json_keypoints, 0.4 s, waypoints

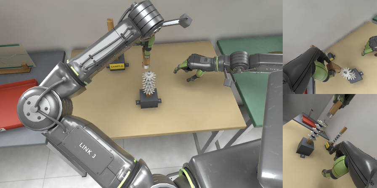R 495 -32 113, 24 44 -87, 44 75 50, 37, tips 15 11 125, 15 83 125, 7 44 74, -9 40 66, -21 39 60. L 482 135 304, 1 0 -100, -99 11 -1, 10, tips 15 -29 124, 15 -64 125, 7 -45 65, -10 -42 58, -21 -41 52. Base. Camera -2 261 767, 56 -12 -82, -24 -97 -2
{"right": {"points": [465.5, -84.0, 217.0, 482.2, -53.0, 98.7, 507.5, -10.3, 127.4], "thumb": [14.9, 10.8, 124.7], "index": [15.0, 82.6, 125.4], "middle": [6.6, 43.6, 73.9], "ring": [-9.5, 40.0, 65.7], "little": [-20.9, 38.8, 59.7]}, "left": {"points": [480.9, 135.3, 423.6, 467.5, 136.4, 303.4, 497.2, 133.1, 303.8], "thumb": [15.1, -29.3, 124.1], "index": [15.1, -63.7, 125.2], "middle": [6.6, -44.7, 64.7], "ring": [-9.8, -42.3, 57.6], "little": [-21.4, -41.2, 52.1]}, "base": [0.0, 0.0, 0.000]}

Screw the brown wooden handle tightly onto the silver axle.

{"right": {"points": [464.9, -83.5, 217.0, 481.0, -53.2, 98.4, 506.9, -9.7, 127.4], "thumb": [14.8, 11.0, 124.7], "index": [15.1, 82.8, 125.4], "middle": [6.6, 43.7, 73.6], "ring": [-9.5, 40.1, 63.9], "little": [-20.7, 38.7, 59.7]}, "left": {"points": [468.0, 126.2, 403.6, 459.8, 126.6, 283.4, 479.7, 124.4, 283.7], "thumb": [16.0, -36.1, 122.7], "index": [16.1, -55.8, 123.1], "middle": [6.6, -44.7, 63.8], "ring": [-10.0, -42.2, 57.5], "little": [-21.3, -41.6, 51.2]}, "base": [-0.2, -0.4, 0.000]}
